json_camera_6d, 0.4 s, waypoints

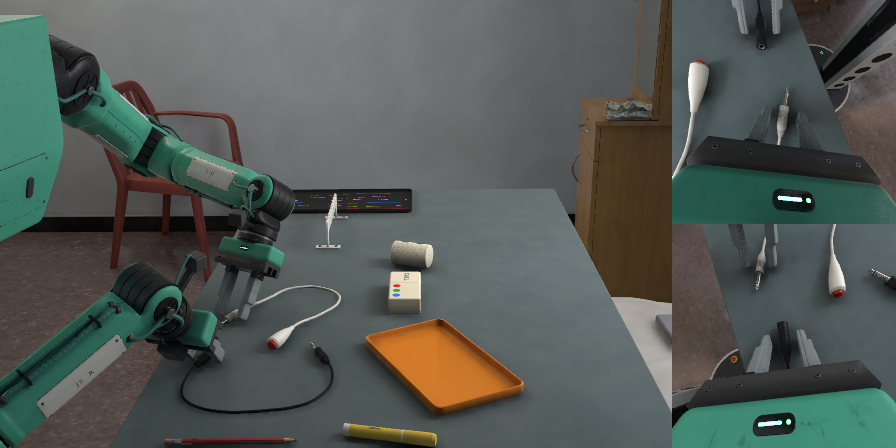R -207 200 1294, 24 50 83, 94 9 -32, 38. L -180 149 1433, -29 93 -20, -84 -15 52, 38. Camera 1482, -4 -94 -34
{"right": {"position": [-0.207, 0.200, 1.294], "rotation": [0.234, -0.862, 0.449, 0.943, 0.088, -0.321], "gripper": 0.038}, "left": {"position": [-0.180, 0.149, 1.433], "rotation": [-0.455, -0.323, -0.830, -0.841, -0.151, 0.520], "gripper": 0.038}}

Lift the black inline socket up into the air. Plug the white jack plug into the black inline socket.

{"right": {"position": [-0.206, 0.202, 1.296], "rotation": [0.234, -0.862, 0.449, 0.943, 0.088, -0.322], "gripper": 0.001}, "left": {"position": [-0.181, 0.152, 1.432], "rotation": [-0.455, -0.324, -0.830, -0.841, -0.151, 0.520], "gripper": 0.000}}
